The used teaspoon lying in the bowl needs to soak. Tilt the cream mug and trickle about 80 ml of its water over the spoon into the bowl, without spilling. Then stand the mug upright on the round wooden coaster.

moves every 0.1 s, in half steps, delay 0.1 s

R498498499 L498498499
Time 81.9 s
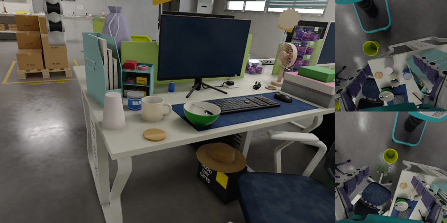C524 R453514353500600500456500590116e356432311 L415524440500600500456500590116e324432394

L502496501500504500500
L510496503502508499500
L523494506506520500500
L539494510511532499500
L559496518515548500500
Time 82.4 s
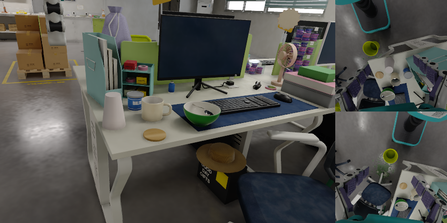C524 R453514353500600500456500590116e356432311 L417524440500600501460499592116e325432394

L579502523519560499500
L592508527521570499500
L600514529522576502500
L602520529524578504500
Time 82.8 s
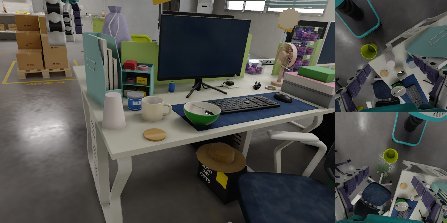C524 R453514353500600500456500590116e356432311 L429525444502599511491490599116e333433398

L601528531528580505497
L597536530527580507500
L596542530529578508500
L594548527528578512500
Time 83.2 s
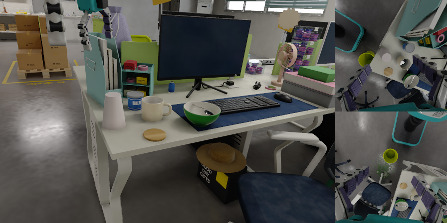C524 R453514353500600500456500590116e356432311 L446529449506597523537476590113e347436401

L592554527530576512500
L590560526529576514500
L584564525531576517500
L581568524532576519500
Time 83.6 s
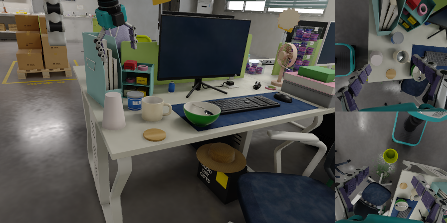C524 R453514352500600500456500590116e356432311 L463539454512593535574468559113e360442404

L575572522532574519500
L569576521534574521500
L565580521534572521500
L557582517535570524497
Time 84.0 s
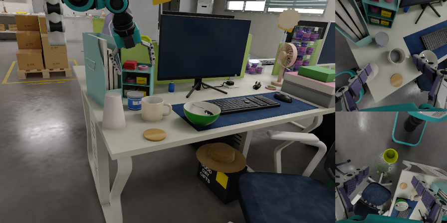C524 R453514352500600500456500590116e356432311 L476551458519587545595472515113e373450406

L552582516535568524500
L541576511533562523500
L530566510530552520500
L521550508523540516500
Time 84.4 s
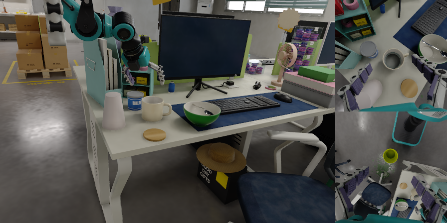C524 R453514352500600500456500590116e356432311 L486566461526581553595487472110e384460407

L512536503515526512500
L506520502509516506500
hold
hold
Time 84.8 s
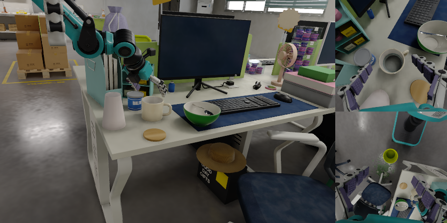C524 R453514352500600500456500590116e356432311 L489574462530577556588500453110e389465408

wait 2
R498496499
hold
L498494501
hold
L496494499
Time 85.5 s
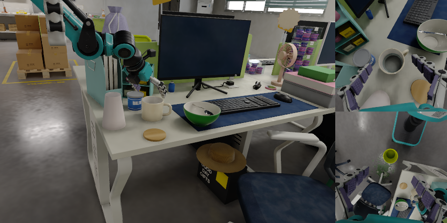C524 R453514352500600500456500590116e356432311 L489574462531577556588500452110e389466408

hold
L498496499
hold
hold
L499500504
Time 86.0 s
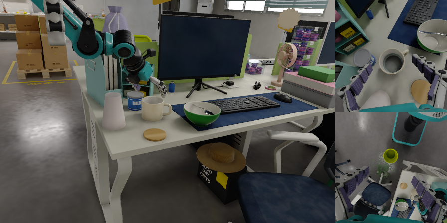C524 R453514352500600500456500590116e356432311 L489574462531577556588500452110e389465408

L500508506
L505524514
L507544519
L507560520
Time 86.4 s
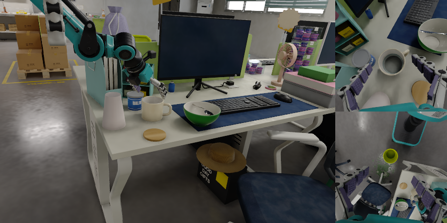C524 R453514352500600500456500590116e356432311 L489576464531577556588500452110e390467408

L506572516
L501570511
L501560504
L498544501
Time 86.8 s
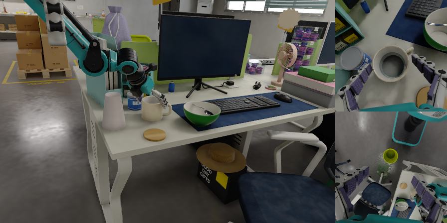C524 R453514352500600500456500590116e356432311 L491588466531577556588500452110e395475411

L498532499
L498520499
hold
hold
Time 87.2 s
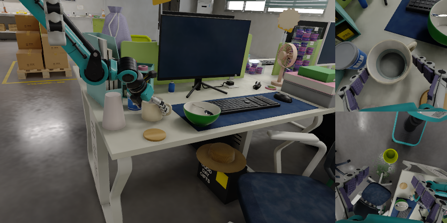C524 R453514352500600500456500590116e356432311 L491594466531577556588500452110e397480412

hold
L498496499500500500464
hold
hold
hold
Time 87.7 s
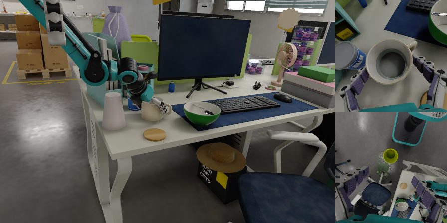C524 R453514352500600500456500590116e356432311 L491595466531577556588500452102e398480412

hold
hold
hold
hold
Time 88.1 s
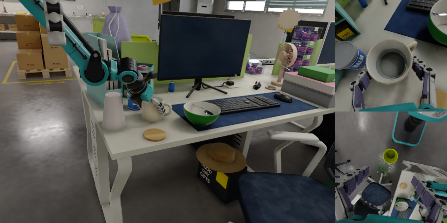C524 R453514352500600500456500590116e356432311 L491595466531577556588500452089e398480412

hold
hold
L500488500
L500476500
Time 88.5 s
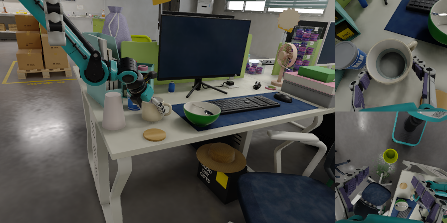C524 R453514352500600500456500590116e356432311 L491595466531577556588500452089e398480412

L502452499
L505430497
L514410493500502500500
L529400491501504498500
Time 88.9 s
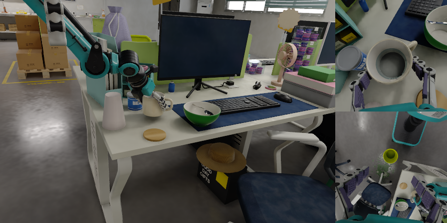C524 R453514352500600500456500590116e356432311 L492587466531577556588500452089e396477411

L549402486495508495500
L565412480487510486500
L581428474480512482500
L590440472477512479500
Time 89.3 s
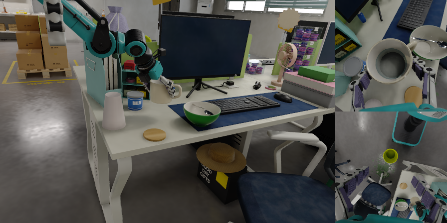C524 R453514352500600500456500590116e356432311 L500572464536578551586495449089e392470410

L600454469475512479500
L604466468473512478500
L606478466473512478500
L608488467473512478500
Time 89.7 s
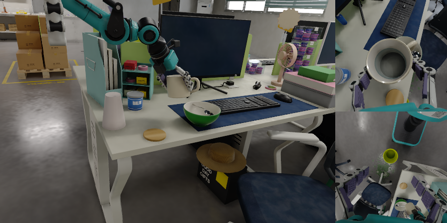C524 R453514352500600500456500590116e356432311 L518566459547581536581477445089e393472411

L608496467471510478500
L604504468471508478500
L591510470471504478500
L575512475474502481500
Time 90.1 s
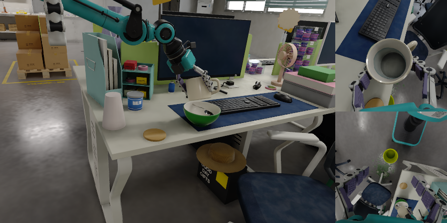C524 R453514352500600500456500590116e356432311 L536566453558579520574460446089e399485413

L553510481479502484500
L532506488486500490500
L514502495493500494500
hold
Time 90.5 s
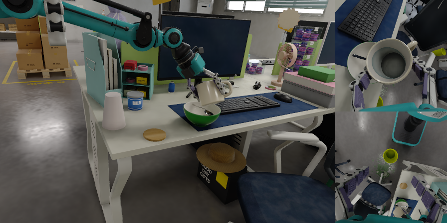C524 R453514352500600500456500590116e356432310 L545568450564576511570448451089e403497415

L498496499499500498500
hold
hold
hold
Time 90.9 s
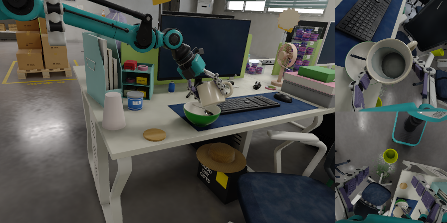C524 R453514352500600500456500590116e356432310 L546569450564576510570447452089e404499415

hold
hold
hold
hold
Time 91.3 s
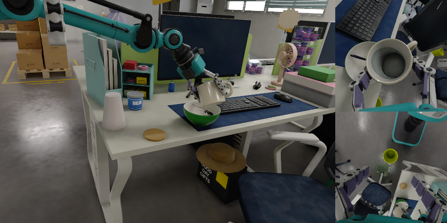C524 R453514352500600500456500590116e356432311 L546569450564576510570447452089e404499415

L498494499493500494500
L501492498486500490500
L500492500480500489500
L498492499480500489500
